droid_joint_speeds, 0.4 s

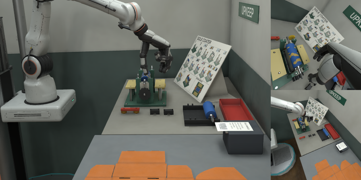R joints 14 8 103 19 56 -82, 627 -42 177, -1 -5 -100, 83 55 -3, 67, tips 21 20 177, 33 107 178, 9 109 178, -14 57 94, -30 56 85. Torso joints 441. Base. Camera 669 -1569 532, -9 96 -28, 100 8 -5

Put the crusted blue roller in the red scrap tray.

[-0.39, -0.44, 0.45, -0.44, -0.59, 1.57, 0.55, 0.000, 0.005, 0.000, 0.000, -0.005, 0.000, 0.000, -0.006, 0.000, 0.000, 0.000, 0.000, 0.000, 0.000, 0.000, 0.000, 0.000, 0.000, 0.000]
